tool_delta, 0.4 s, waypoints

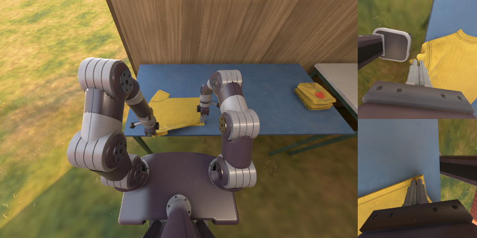R 165 732 409, 0 91 -41, 0 -41 -91, 4. L -156 683 294, 0 100 0, 0 0 100, 4. Base. Head 0 60. Camera 759, 0 87 50, 100 0 0

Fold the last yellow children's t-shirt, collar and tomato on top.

R500500500500500500499 L501528482503500500501 B500500500
